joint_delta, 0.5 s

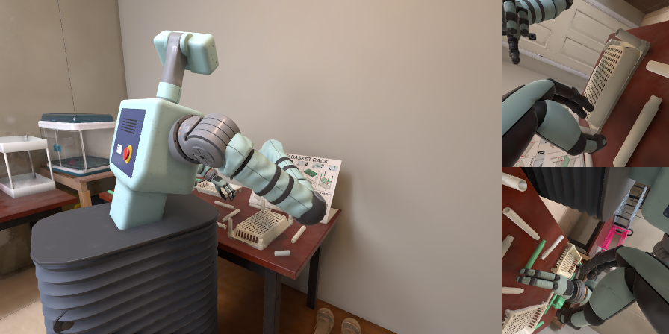R joints 56 37 -40 119 115 -76 -90, 404 47 839, 36 76 -54, -93 36 -11, 55, tips 13 6 104, 20 73 105, 5 73 105. L joints 32 72 -49 128 61 -22 -18, 418 146 704, 37 -22 -90, -16 94 -29, 34, tips 13 -16 104, 20 -63 106, 5 -63 106. Torso joints 131. Base. Camera -183 -720 1109, 63 74 -24, 77 -64 2

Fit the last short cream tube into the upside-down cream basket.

R513502477497514469480501t500500500i500500500m500500500 L500495502501497494506499t500501500m500500500 B500500500
